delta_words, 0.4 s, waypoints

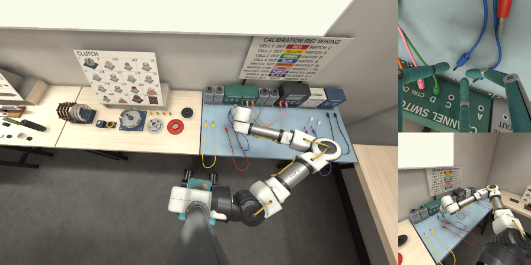R 272 874 495, 15 85 51, -96 0 28, 22, tips 0 -36 199, 7 4 200, -7 4 199. Base. Camera 924, 0 93 36, 100 0 0

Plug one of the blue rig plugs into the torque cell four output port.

R down 36 away 1 ccw 1 open 1t500500500i500500500m500500501 B500500500
